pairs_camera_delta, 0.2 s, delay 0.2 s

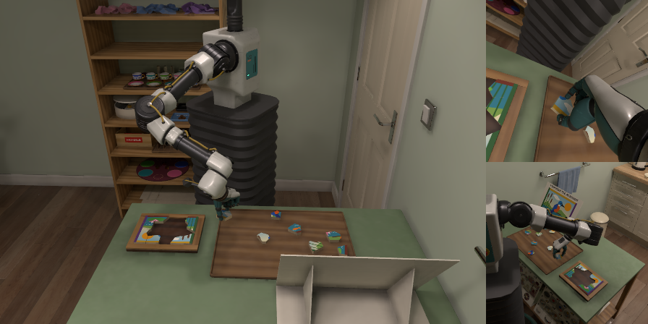R -68 183 1363, 3 85 52, 36 -49 79, 24, tips 15 19 124, 15 73 126, 7 44 67, -10 42 59, -22 40 54. Base. Camera 898, -1 -88 -48

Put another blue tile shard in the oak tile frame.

position x=-96 y=+27 z=-38 rotation rx=-0.4 ry=-14.6 rz=-7.6 grip=-15 thumb thumb_x=+0 thumb_y=+6 thumb_z=-1 index index_x=+1 index_y=-7 index_z=-1 middle middle_x=+0 middle_y=+0 middle_z=+1 ring ring_x=+0 ring_y=+0 ring_z=+0 little little_x=+0 little_y=+0 little_z=+0 | base forward=+0 left=+0 turn_left=+0.0
